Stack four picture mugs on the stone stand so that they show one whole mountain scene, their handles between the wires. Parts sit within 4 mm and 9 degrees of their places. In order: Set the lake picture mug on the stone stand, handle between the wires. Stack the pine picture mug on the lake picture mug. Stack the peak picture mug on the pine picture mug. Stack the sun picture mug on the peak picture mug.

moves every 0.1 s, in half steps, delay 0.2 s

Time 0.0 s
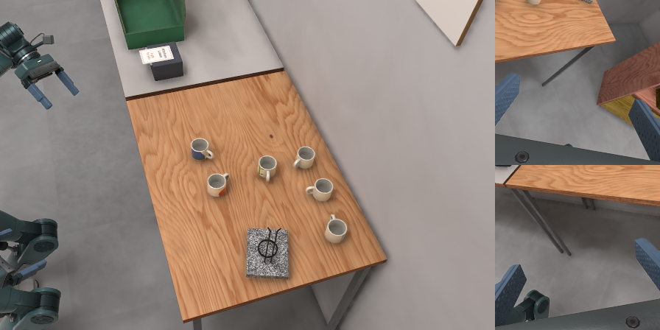C553 R386775388547554570579510439110e343811316 L389760493564556448466460415110e327783567

hold
B502499500
B508496501
B517493503
B526489505
B534485507
B541481508
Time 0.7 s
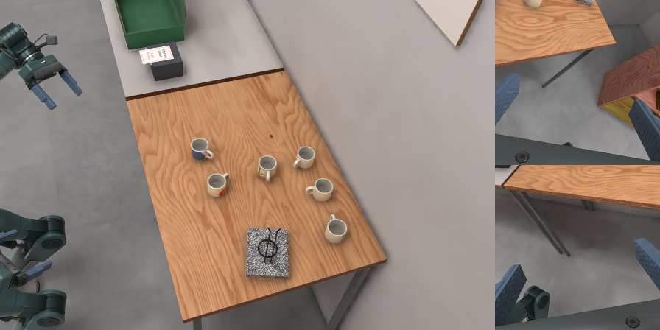C553 R391775387547554570579510440110e346811315 L393760492565556448466460415110e330783567

B548479509
B554477509
B559475510
B562473511
B564472512
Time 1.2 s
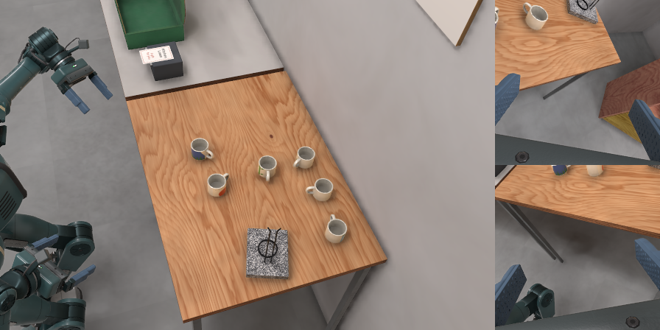C553 R418775384544554571581510442110e374811312 L417760490566556450469460414110e350783562

B566471512
B567471512
B565472512
B564472512
B560474511
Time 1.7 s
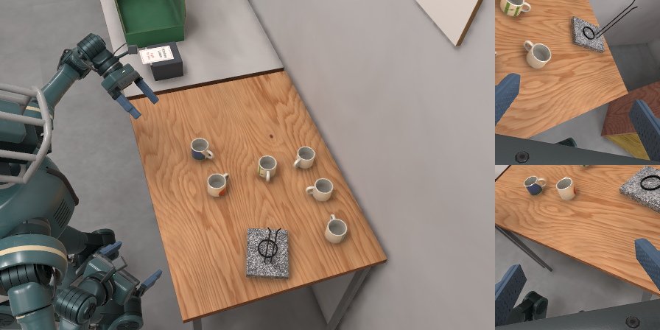C553 R456775381541554573583510446110e415811307 L451760487568556453473460413110e381783557

B556475510
B551478509
B545480508
B538484507
B530487506
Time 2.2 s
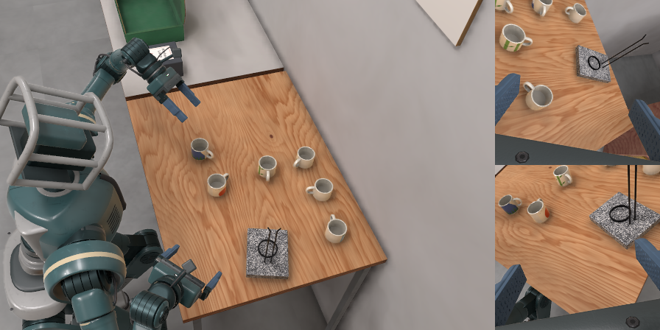C553 R490775381538554575585510449110e452811305 L480760485570556456476460412110e409783553

B522490504
B514494503
hold
hold
hold
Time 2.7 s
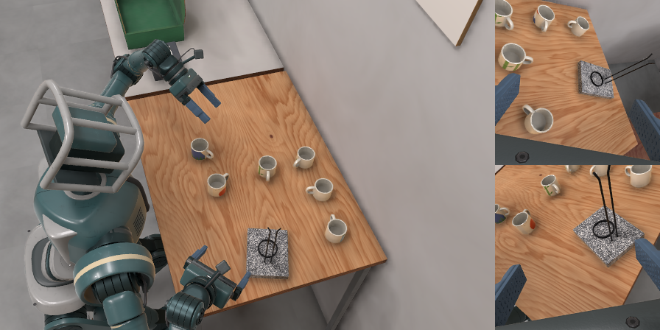C553 R504775381537554575586510450110e470811304 L493760485571556457478460411110e422783551

hold
hold
hold
R503502499500500500476
R519506499497498501500
R540514497495494502500
